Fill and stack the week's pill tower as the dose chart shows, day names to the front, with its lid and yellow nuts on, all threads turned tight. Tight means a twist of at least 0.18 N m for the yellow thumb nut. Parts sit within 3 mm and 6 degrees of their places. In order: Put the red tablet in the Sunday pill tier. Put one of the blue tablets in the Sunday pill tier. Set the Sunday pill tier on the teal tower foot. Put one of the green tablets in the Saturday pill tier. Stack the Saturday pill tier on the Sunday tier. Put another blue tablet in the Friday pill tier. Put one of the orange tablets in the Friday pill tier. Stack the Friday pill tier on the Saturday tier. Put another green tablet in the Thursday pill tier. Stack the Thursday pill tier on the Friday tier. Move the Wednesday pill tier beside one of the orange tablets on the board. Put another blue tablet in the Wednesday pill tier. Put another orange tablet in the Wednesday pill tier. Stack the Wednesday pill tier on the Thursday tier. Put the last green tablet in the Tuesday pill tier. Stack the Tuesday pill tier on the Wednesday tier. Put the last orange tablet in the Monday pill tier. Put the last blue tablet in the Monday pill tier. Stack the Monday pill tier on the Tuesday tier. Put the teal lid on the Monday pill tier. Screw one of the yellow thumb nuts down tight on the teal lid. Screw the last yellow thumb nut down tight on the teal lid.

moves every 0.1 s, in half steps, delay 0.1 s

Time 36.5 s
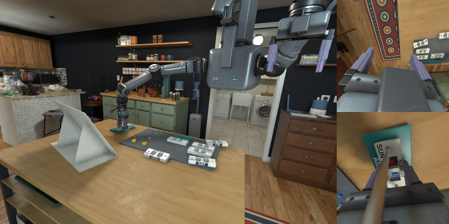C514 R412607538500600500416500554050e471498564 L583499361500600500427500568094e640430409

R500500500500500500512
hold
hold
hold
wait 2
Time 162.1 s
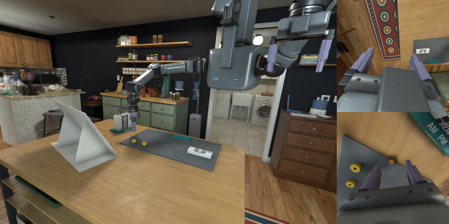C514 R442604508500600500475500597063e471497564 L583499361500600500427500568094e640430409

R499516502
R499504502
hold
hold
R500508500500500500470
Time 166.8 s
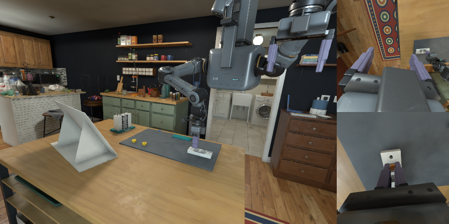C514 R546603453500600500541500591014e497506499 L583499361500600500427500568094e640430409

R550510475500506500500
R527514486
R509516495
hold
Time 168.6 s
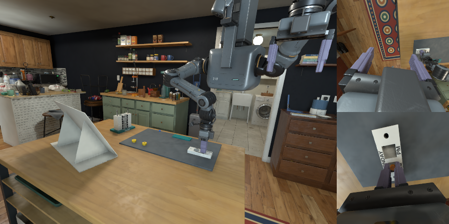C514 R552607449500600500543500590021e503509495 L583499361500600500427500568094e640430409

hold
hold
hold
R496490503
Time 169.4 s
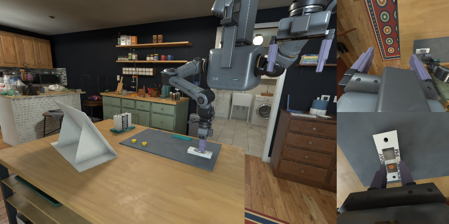C514 R549604454500600500543500590034e496507501 L583499361500600500427500568094e640430409

R441498576e439488566
R438500577e441486571
R437500578e444488578
R437500578
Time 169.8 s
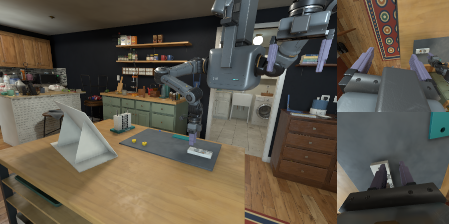C514 R535603471500600500543500590034e483505517 L583499361500600500427500568094e640430409

R438500577
R438500577
R440500578
R437500578e472482598
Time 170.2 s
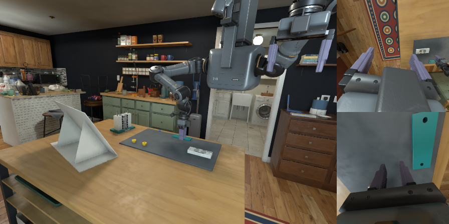C514 R522603488500600499543500590034e474502538 L583499361500600500427500568094e640430409

R437500578e479476599
R438498577
R440500578
R437500578
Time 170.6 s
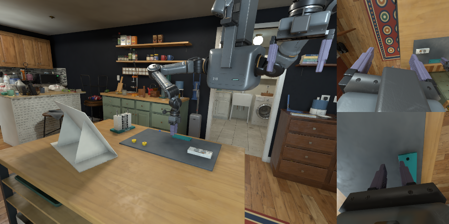C514 R508603506500600500543500590034e471498562 L583499361500600500427500568094e640430409

R438498577
R438500577
R439502575
R443504572
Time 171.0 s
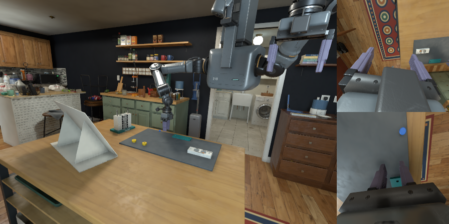C514 R495603523501600499543500590034e475494585 L583499361500600500427500568094e640430409

R452506561
R470512539
R484516519502500501500
hold
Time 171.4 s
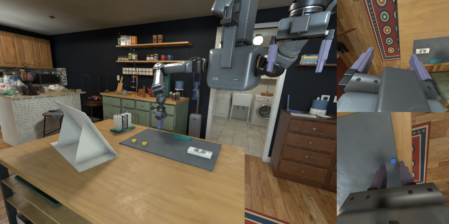C514 R486605534501600500543500590034e478493595 L583499361500600500427500568094e640430409

R499504502
hold
hold
R501508498
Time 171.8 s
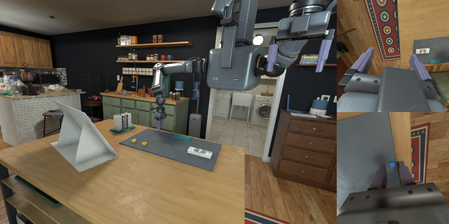C514 R486606535500600500543500590034e478493595 L583499361500600500427500568094e640430409

R500518500e495500488
R500522500
R498518499
R500512500
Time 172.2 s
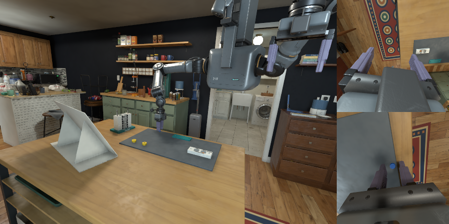C514 R486610535500600500543500590034e477494592 L583499361500600500427500568094e640430409

hold
hold
R500500500500500500479
hold
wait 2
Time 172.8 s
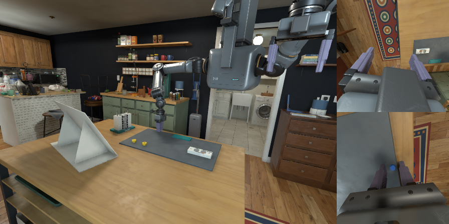C514 R486611535500600500543500590030e477494592 L583499361500600500427500568094e640430409

hold
hold
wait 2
R500488500
R502476496
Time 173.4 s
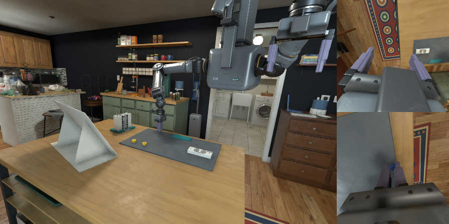C514 R486610535500600500543499590014e477494592 L583499361500600500427500568094e640430409

R514468480
R531468459
R545478435
R555492424
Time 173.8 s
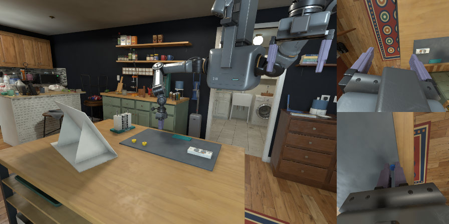C514 R490604528500600500543500590014e475494586 L583499361500600500427500568094e640430409

R559498420e476514399
R559500420500500500500e482512391
R558500417e490514388
R559500420e499518393
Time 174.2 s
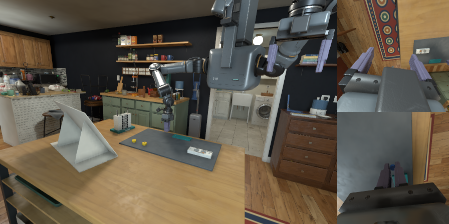C514 R503603510500600500543500590014e471497562 L583499361500600500427500568094e640430409

R559500420e507518394
R559500420e516518394
R559500420e520514399
R559500420e528514402
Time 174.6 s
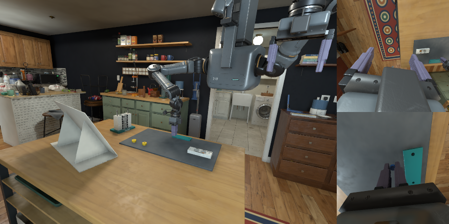C514 R516603492500600500543500590014e474501539 L583499361500600500427500568094e640430409

R559500420e535516406
R559500420e539512410
R559500420e544510415
R557498419e548508419
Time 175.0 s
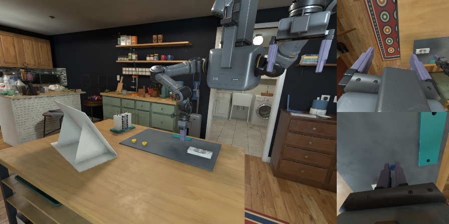C514 R529603474500600500543500590014e482504518 L583499361500600500427500568094e640430409

R556502422e552510425
R554504426e555512433
R544506441e548510448
R531510459e535506466
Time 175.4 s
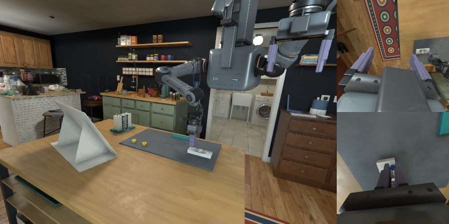C514 R541604457500600501543499590014e494506503 L583499361500600500427500568094e640430409

R515514478
R504514493
R498510499
hold
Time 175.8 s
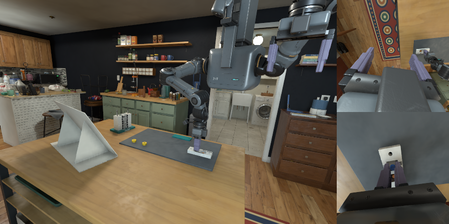C514 R544606453500600501543499590014e497507500 L583499361500600500427500568094e640430409

hold
hold
R500500500498500499540
R500500500498500499540
R499500502500500500540
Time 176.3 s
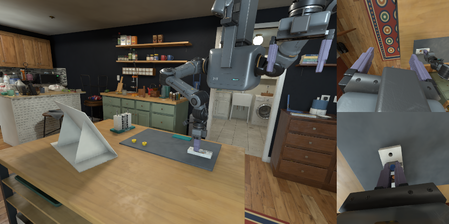C514 R544607453500600500543500590014e496508501 L583499361500600500427500568094e640430409

R500500500500500500540
R500500500500500500540
R500500500500500500540
R500500500500500500540
R500500500500500500540
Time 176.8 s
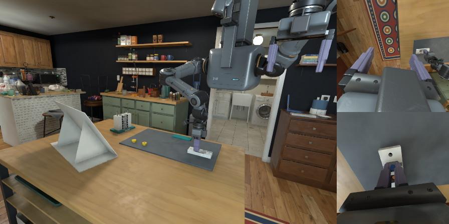C514 R544607453500600500543500590026e496508501 L583499361500600500427500568094e640430409

R500500500500500500531
hold
hold
hold
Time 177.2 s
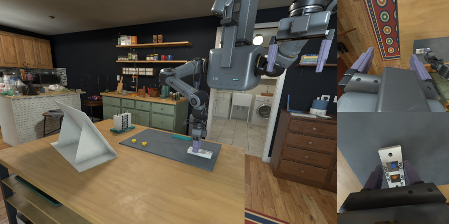C514 R544607453500600500543500590058e496508501 L583499361500600500427500568094e640430409

hold
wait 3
R500498500500500500460
R500498500500500500460
R500498500500500500460
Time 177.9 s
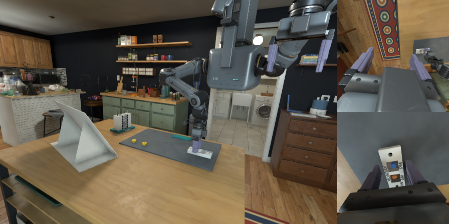C514 R544606453500600500543500590064e496507501 L583499361500600500427500568094e640430409

hold
R500500500500500500460
R500500500500500500460
hold
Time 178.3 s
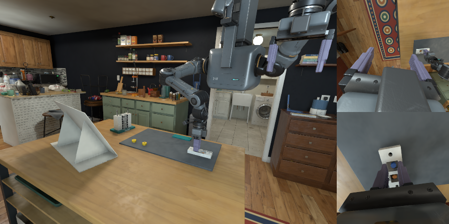C514 R544606453500600500543500590024e496507501 L583499361500600500427500568094e640430409

hold
hold
hold
hold
